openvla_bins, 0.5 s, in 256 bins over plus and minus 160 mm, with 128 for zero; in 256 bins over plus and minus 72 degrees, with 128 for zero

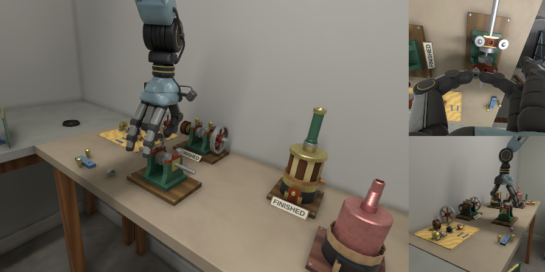R -122 4 677, -7 93 35, -51 27 -82, 12, tips 0 -21 158, 30 95 176, 0 15 160, -30 95 176. Base. Camera 1253, 9 -93 -36

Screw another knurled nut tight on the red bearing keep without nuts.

127 137 131 128 128 128 0 128 128 128 128 128 128 128 128 128 128 128 128 128 128 128
